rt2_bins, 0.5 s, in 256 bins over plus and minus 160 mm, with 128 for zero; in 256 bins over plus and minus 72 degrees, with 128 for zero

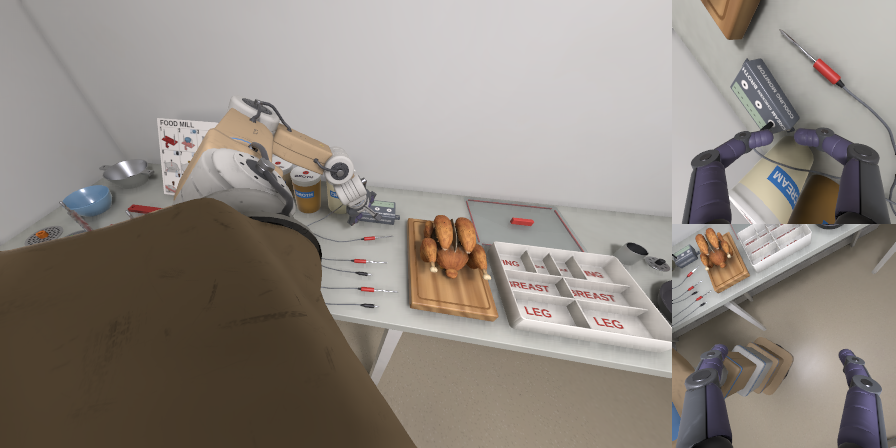R 285 -292 413, 36 39 -85, 48 -86 -18, 126, tips 0 -74 146, 0 74 147. L 373 610 90, 45 39 -81, -78 -26 -56, 21, tips 0 19 130, 0 -19 131. Base. Head 67 45. Camera 45 76 645, 28 65 -70, 92 -39 0

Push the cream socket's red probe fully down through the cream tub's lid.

0 128 128 128 128 128 128 0 128 128 128 128 128 128 113 108 113 69 109 165 213 128 128 128 128 128 128 128 128 128 128 128
